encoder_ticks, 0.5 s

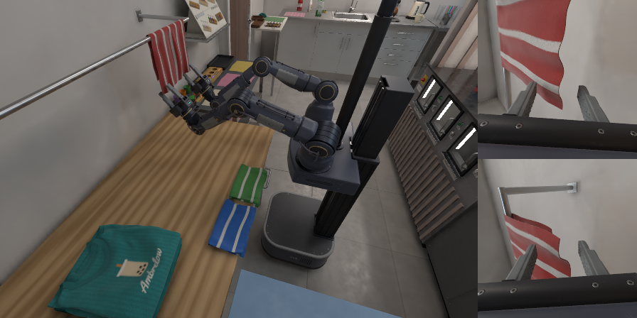R joints -6 76 -2 57 -9 -89 -106, 766 -108 1189, 67 0 75, 75 0 -67, 60. L joints -9 77 -10 56 -3 -89 79, 769 115 1181, 67 0 74, 74 0 -67, 60. Torso joints 580. Base. Camera 181 915 1650, 21 -69 -69, -96 -29 0
1975,2913,2023,2696,1943,1037,839,60,1945,2928,1931,2685,2015,1034,2942,60,580,0,0,2048

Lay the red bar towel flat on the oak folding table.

1973,2915,2023,2679,1945,1054,840,60,1947,2932,1931,2664,2014,1049,2944,60,580,0,0,2048
